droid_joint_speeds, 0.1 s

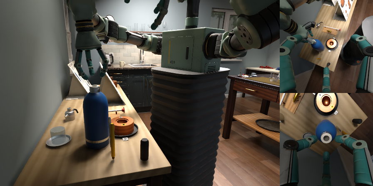R joints 100 2 -81 52 -135 137 104, 572 -8 294, -12 -1 -99, 23 97 -4, 49, tips 0 -33 147, 28 16 147, -28 16 147. L joints 95 40 -38 101 -103 121 -119, 428 125 506, 8 -70 -71, -92 -33 22, 124, tips 0 70 147, 61 -35 147, -61 -35 147. Torso joints 436. Base. Camera 811 599 391, -58 -77 -26, -80 60 1

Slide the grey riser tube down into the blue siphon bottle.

[0.03, -0.03, -0.02, -0.07, 0.01, 0.02, -0.05, 0.66, 0.000, 0.000, 0.000, 0.000, 0.000, 0.000, 0.000, 0.000, 0.000, 0.16, -0.32, -0.14, 0.70, -0.27, -0.07, 0.65, 0.24, 0.000, -0.014, 0.000, -0.036, 0.019, -0.001, 0.037, 0.019, -0.001, -0.002, 0.000, 0.000, 0.00]
